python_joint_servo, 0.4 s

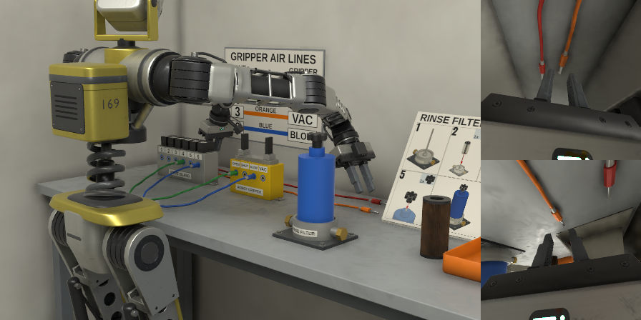R joints 83 20 -107 46 -107 95 -46, 559 -317 65, -14 -56 -82, 97 -24 0, 29. L joints 76 25 -83 44 61 -88 107, 600 330 65, 2 34 -94, -100 7 0, 24. Torso joints 464. Base. Camera -928 -1358 475, 69 70 -18, 71 -70 0
right.servo_j([1.445, 0.342, -1.872, 0.808, -1.872, 1.656, -0.807])
right.gripper.move(0.029)
left.servo_j([1.331, 0.440, -1.445, 0.766, 1.069, -1.529, 1.859])
left.gripper.move(0.024)
torso.move(0.464)
base.move(0.000, 0.000, 0.000)

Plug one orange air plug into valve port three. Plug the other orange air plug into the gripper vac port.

right.servo_j([1.376, 0.297, -1.881, 0.715, -1.885, 1.593, -0.820])
left.servo_j([1.276, 0.403, -1.442, 0.695, 1.048, -1.461, 1.850])
